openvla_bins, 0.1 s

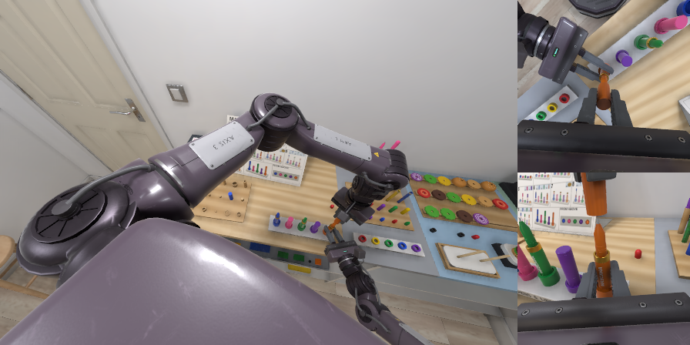R 291 229 707, -16 -64 75, 99 -13 10, 18. L 292 162 617, 0 61 79, -60 -63 49, 18. Base. Head 34 53. Camera 769, 0 -60 -80

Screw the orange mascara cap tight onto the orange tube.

128 128 128 128 128 128 1 128 131 132 128 128 128 34 128 128 128 128 128
